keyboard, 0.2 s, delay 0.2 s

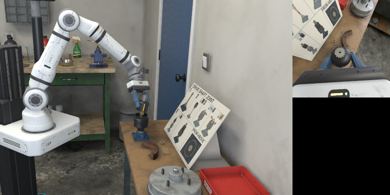R 2 471 1354, 28 81 -52, -73 -17 -66, 58. Camera 648, 1 30 95, 100 -4 0

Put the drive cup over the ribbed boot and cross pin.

> a3 i1 l5 x10
